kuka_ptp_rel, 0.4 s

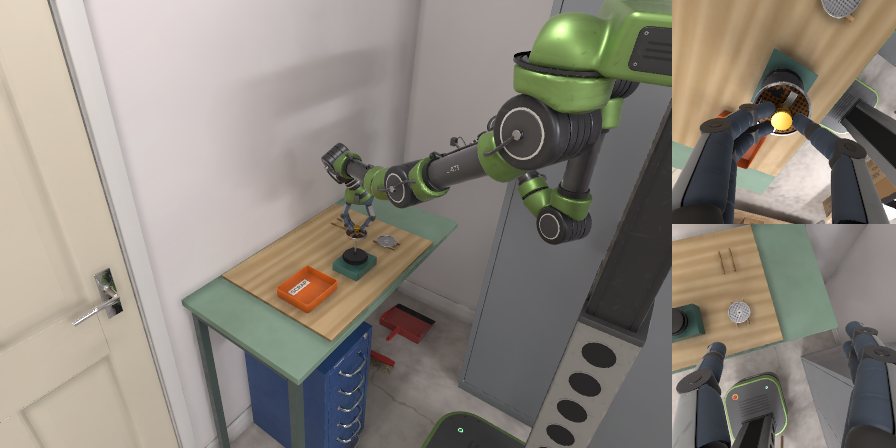R joints 33 -10 133 46 -104 75, 443 -342 1134, 50 -17 -85, -20 -98 8, 126, tips 0 -75 146, 12 74 147, -12 74 147. L joints -22 46 38 30 -112 50, 605 -48 1030, 0 0 -100, -92 -40 0, 18, tips 0 18 146, 12 -18 147, -12 -18 147. Torso joints 812. Base. Camera -57 962 1795, 50 -68 -53, -80 -60 2

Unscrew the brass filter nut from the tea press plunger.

R: PTP_REL {A1 -0.01, A2 -0.05, A3 0.08, A4 0.00, A5 -0.01, A6 0.02}
L: PTP_REL {A1 1.43, A2 -6.89, A3 12.60, A4 8.11, A5 8.44, A6 23.06}
L: GRIP(1.0)
L: SET_thumb({thumb_x 0.0, thumb_y -9.1, thumb_z -4.1})
L: SET_index({index_x 0.0, index_y 7.0, index_z -2.9})
L: SET_middle({middle_x 0.0, middle_y 6.1, middle_z -2.9})
